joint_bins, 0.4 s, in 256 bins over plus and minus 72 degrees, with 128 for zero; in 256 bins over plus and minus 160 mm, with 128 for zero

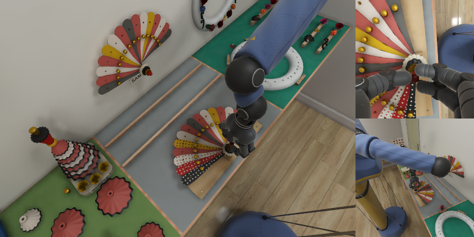R joints 74 38 -113 126 -70 -32 5, 472 -159 879, 3 -1 -100, -98 18 -3, 5, tips 0 -17 159, 15 9 159, -15 14 161. Torso joints 915. Base. Camera 377 166 1590, 40 -32 -86, -72 -69 -8

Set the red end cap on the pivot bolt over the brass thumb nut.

127 128 128 127 129 127 127 0 128 128 128 128 128 128 128 128 128 128 128 128 128
